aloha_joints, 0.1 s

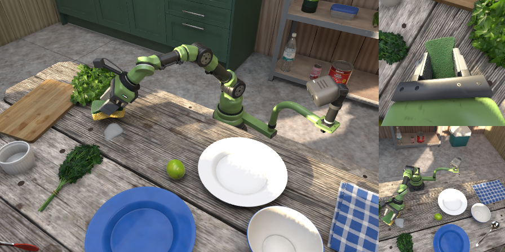R joints 8 36 53 -42 59 -159, 475 -124 67, 60 -42 -68, -58 -82 0, 46. Camera 789 566 626, -52 -53 -67, -72 70 0
[0.133, 0.627, 0.931, -0.730, 1.029, -2.774, 0.49]

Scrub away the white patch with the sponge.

[0.134, 0.634, 0.919, -0.729, 1.029, -2.777, 0.48]
